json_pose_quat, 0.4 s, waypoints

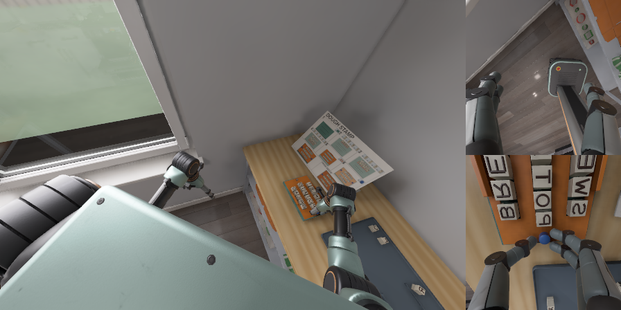R 489 -277 44, 1 -6 -100, 64 -76 5, 20, tips 0 -19 145, 12 19 147, -12 17 146. L 322 291 154, 0 0 -100, 0 -100 0, 126, tips 0 75 145, 12 -74 147, -12 -74 147. Base. Camera 120 29 844, 54 23 -81, 39 -92 0
{"right": {"position": [0.489, -0.277, 0.044], "rotation": [0.028, 0.939, 0.343, -0.007], "gripper": 0.020, "thumb": [0.000, -0.019, 0.145], "index": [0.012, 0.019, 0.147], "middle": [-0.012, 0.017, 0.146]}, "left": {"position": [0.322, 0.291, 0.154], "rotation": [0.001, 1.000, 0.000, -0.001], "gripper": 0.126, "thumb": [0.000, 0.075, 0.145], "index": [0.012, -0.074, 0.147], "middle": [-0.012, -0.074, 0.147]}, "base": [0.000, 0.000, 0.000]}

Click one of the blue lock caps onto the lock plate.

{"right": {"position": [0.490, -0.276, 0.052], "rotation": [0.001, 0.939, 0.343, 0.000], "gripper": 0.021, "thumb": [0.000, -0.020, 0.145], "index": [0.012, 0.018, 0.147], "middle": [-0.012, 0.019, 0.147]}}
